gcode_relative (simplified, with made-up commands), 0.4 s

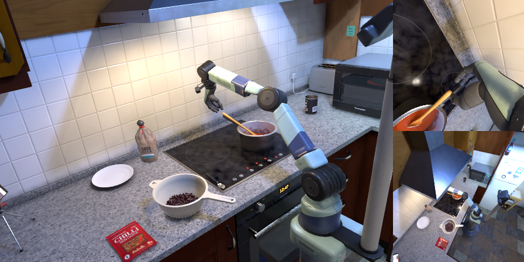R 680 -52 193, -40 -42 -82, 88 7 -47, 29, tips 15 26 124, 21 69 125, 4 71 125, -12 72 122, -28 74 109. Camera -501 869 755, 76 -49 -41, -58 -81 -11

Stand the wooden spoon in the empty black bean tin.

G91 G1 X-8.7 Y-2.8 Z-7.2 A0.0 B0.0 C0.0 S31.7
M100 (thumb) -0.1 1.7 -0.1
M100 (index) 0.0 -1.3 0.0
M100 (ring) 0.0 -0.9 0.0
M100 (little) -0.1 -2.1 0.0
